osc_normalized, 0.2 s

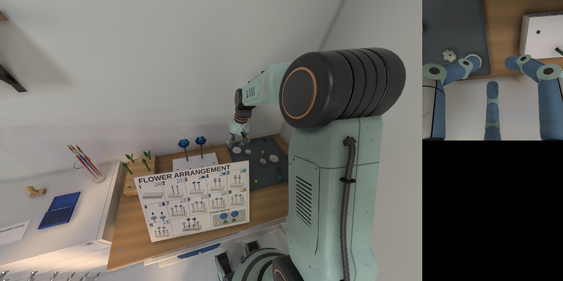R 484 -69 981, 3 3 -100, 61 79 4, 38, tips 0 -27 147, 23 13 146, -23 13 146. Base. Camera 50 187 1509, 66 -20 -72, -28 -96 0

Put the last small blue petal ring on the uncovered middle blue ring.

[-0.109, -0.213, -0.114, -0.003, 0.000, -0.218, 0.47, 0.000, 0.000, 0.000, 0.000, 0.000, 0.000, 0.000, 0.000, 0.000, 0.000, 0.000, 0.000]
